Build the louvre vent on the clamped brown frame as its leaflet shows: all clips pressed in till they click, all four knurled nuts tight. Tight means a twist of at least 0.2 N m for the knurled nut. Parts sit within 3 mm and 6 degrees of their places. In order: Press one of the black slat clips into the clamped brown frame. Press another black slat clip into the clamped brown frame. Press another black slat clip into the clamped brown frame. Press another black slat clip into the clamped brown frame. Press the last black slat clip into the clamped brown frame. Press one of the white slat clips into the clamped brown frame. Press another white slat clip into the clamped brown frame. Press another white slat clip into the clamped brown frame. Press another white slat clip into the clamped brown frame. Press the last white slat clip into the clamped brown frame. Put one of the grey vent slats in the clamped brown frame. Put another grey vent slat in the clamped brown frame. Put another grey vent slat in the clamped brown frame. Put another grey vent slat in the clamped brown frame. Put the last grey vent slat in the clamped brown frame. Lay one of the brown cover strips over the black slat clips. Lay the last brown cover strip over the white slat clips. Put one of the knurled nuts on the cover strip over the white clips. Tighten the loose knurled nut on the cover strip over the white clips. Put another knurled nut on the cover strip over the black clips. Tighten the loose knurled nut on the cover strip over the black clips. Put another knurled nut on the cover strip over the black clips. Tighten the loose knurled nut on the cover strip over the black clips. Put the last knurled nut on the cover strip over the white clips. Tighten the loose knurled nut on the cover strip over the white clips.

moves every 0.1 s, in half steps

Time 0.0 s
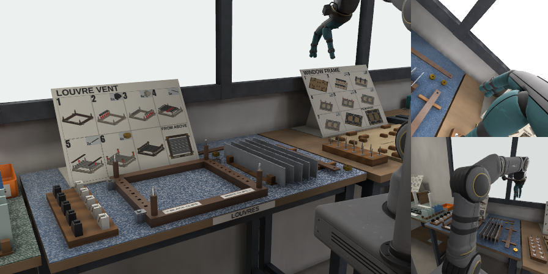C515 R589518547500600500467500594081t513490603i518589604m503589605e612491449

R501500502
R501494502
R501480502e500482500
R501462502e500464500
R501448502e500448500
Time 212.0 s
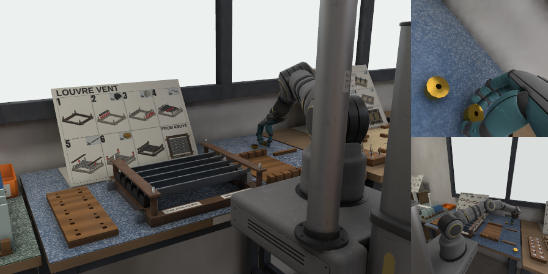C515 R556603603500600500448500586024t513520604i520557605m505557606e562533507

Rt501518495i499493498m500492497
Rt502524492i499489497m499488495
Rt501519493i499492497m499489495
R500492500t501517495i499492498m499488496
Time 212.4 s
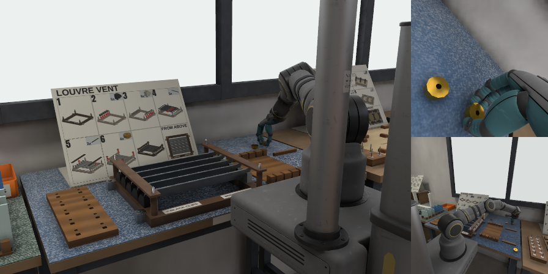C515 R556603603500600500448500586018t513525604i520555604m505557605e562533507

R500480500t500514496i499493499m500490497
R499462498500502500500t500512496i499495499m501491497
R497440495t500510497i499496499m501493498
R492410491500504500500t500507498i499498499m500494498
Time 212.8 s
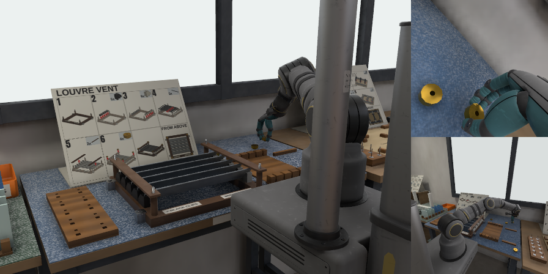C515 R555598602499600500449500586019t513524604i520555605m506557605e562530507

R484386484500506500500t499505499i500499500m500495499e469426472
R466376468500508500500t499504499m500496499
R444384446500510500500t499504499i500499500
R419416420499510498500
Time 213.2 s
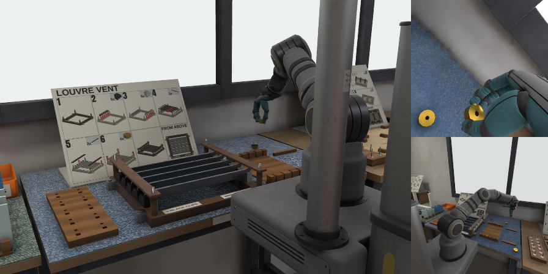C515 R549577597499600500453499588021t512522604i520555605m506557606e555516501

R396452396499510498500t500503500i499500500m500497499
R382480382499508498500
R377494376500508500500m500496499
R376498374498508501500m500497499
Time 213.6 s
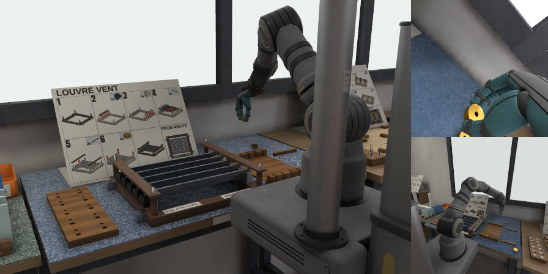C515 R531573578500600501458499591022t512522605i519556605m506556606e545500485

R376500374497508499500t500503499e454452396
R374500375497508499500t500502499i501501500m500498499e452466397
R377502378499508498500e452476400
R388504388e457486408
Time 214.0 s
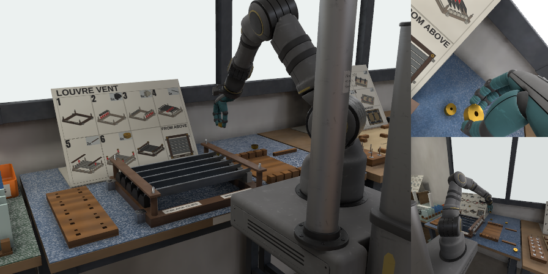C515 R510574558500600500462500593023t512521604i520556605m506557606e538492468

R403508404500506500500t501506499i500498500m500496499
R434518434t501509498i499496499m500495498
R464524464t501510498m499494498
R487522487
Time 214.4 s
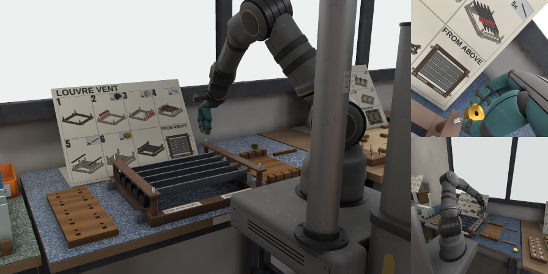C515 R500576547500600501464499593020t513523604i520555605m505556605e532492458

Rt500508498
Rm500494498
Rt500507499
Rt500506499
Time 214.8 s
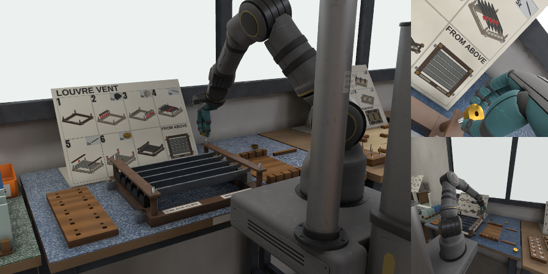C515 R499577547500600500464500593020t513522604i520555605m505556605e532493458

Ri500498500m500495499
Ri500499500m500496499
Rt500505499
Rt500504499i500500499m500497499
